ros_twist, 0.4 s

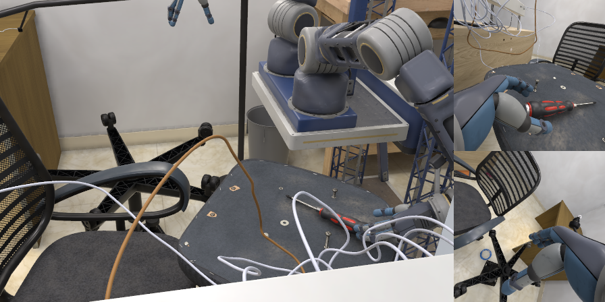R 521 8 951, 0 0 -100, 100 0 0, 81, tips 13 -10 103, 18 89 104, 3 90 105, -11 90 102. L 245 571 700, 53 -66 -53, -78 -63 0, 61, tips 13 -2 105, 20 -76 105, 6 -76 106, -8 -33 55. Camera 651 1224 1289, -16 -84 -51, -98 18 1

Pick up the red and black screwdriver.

right_twist: {linear: {x: 0.000, y: 0.000, z: 0.000}, angular: {x: 0.00, y: 0.00, z: 0.00}}
right_gripper: {position: 0.081}
right_thumb: {thumb_x: 0.000, thumb_y: 0.000, thumb_z: 0.000}
right_index: {index_x: 0.000, index_y: 0.000, index_z: 0.000}
right_middle: {middle_x: 0.000, middle_y: 0.000, middle_z: 0.000}
right_ring: {ring_x: 0.000, ring_y: 0.000, ring_z: 0.000}
left_twist: {linear: {x: 0.036, y: -0.020, z: -0.044}, angular: {x: 0.00, y: 0.00, z: -0.15}}
left_gripper: {position: 0.052}
left_thumb: {thumb_x: 0.000, thumb_y: -0.008, thumb_z: 0.000}
left_index: {index_x: 0.000, index_y: 0.008, index_z: 0.000}
left_middle: {middle_x: 0.000, middle_y: 0.008, middle_z: 0.000}
left_ring: {ring_x: 0.000, ring_y: 0.000, ring_z: 0.000}
